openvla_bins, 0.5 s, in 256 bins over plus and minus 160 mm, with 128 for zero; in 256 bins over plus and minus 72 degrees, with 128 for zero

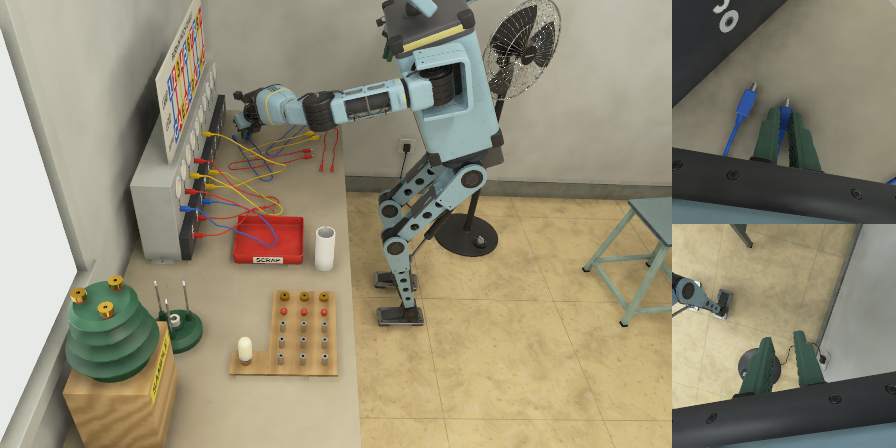R 215 -698 2446, -27 81 52, -49 -58 65, 22. L -319 -320 2076, -31 39 87, 84 -32 44, 11. Base. Camera 1117, 6 -77 -64

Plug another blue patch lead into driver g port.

128 128 128 128 128 128 50 129 112 114 128 125 126 0 128 128 128
